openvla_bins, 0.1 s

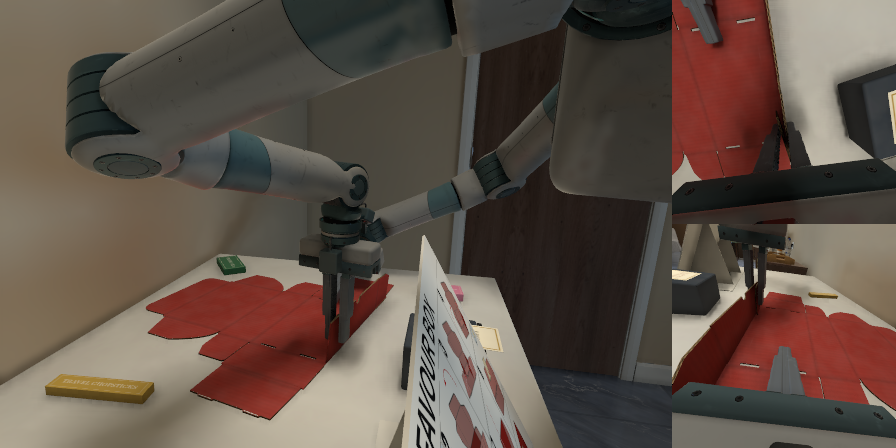R -8 164 931, -40 59 -70, -90 -12 41, 0. L 2 188 735, -3 97 23, 91 12 -41, 14. Base. Camera 393, 2 -97 -23

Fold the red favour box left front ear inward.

128 128 128 128 128 128 0 126 125 127 128 129 128 108 128 128 128
